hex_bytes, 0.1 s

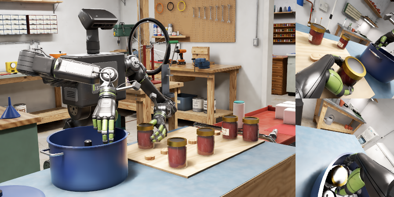R -136 360 1272, 0 100 0, -7 0 -100, 77, tips 14 1 125, 24 93 126, 6 93 126, -10 41 62, -21 40 56. L -16 446 1590, -69 43 -58, -65 -1 76, 65, tips 15 -8 124, 24 -88 125, 6 -89 125, -10 -41 64, -21 -39 57. Base. Camera 1383, 0 17 98, 100 3 0

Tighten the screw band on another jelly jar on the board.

84978677D7FF8036C63328008008008008008008008008008008008008008008008187F67F477F7F88397A180A7EE7F27FF8217F08018237FC8008017EF80A7F27EF800800800
